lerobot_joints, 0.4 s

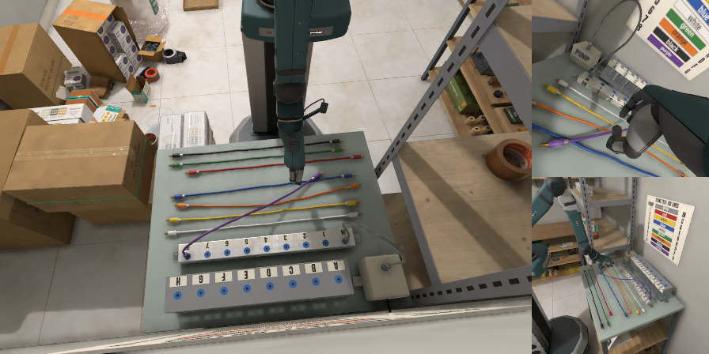R joints -4 40 132 -35 8, 522 52 104, 9 9 -99, 100 -5 9, 10, tips 18 29 106, 18 65 108, 6 43 74. Torso joints 707. Base. Camera 884 -10 827, -44 -3 -90, -1 100 -3
{"j1.pos": -4.0, "j2.pos": 40.2, "j3.pos": 132.5, "j4.pos": -35.0, "j5.pos": 8.3, "grip.pos": 10, "thumb_x.pos": 17.8, "thumb_y.pos": 29.1, "thumb_z.pos": 106.2, "index_x.pos": 17.9, "index_y.pos": 64.7, "index_z.pos": 108.0, "middle_x.pos": 6.1, "middle_y.pos": 43.5, "middle_z.pos": 74.4, "t1.pos": 707.4, "forward.pos": 0.0, "left.pos": 0.0, "turn_left.pos": 0.0}

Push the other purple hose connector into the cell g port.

{"j1.pos": -9.6, "j2.pos": 44.2, "j3.pos": 129.7, "j4.pos": -33.3, "j5.pos": 2.2, "grip.pos": 10, "thumb_x.pos": 17.8, "thumb_y.pos": 28.9, "thumb_z.pos": 106.2, "index_x.pos": 17.9, "index_y.pos": 64.7, "index_z.pos": 108.0, "middle_x.pos": 6.6, "middle_y.pos": 42.9, "middle_z.pos": 73.7, "t1.pos": 707.5, "forward.pos": 0.0, "left.pos": 0.0, "turn_left.pos": 0.0}
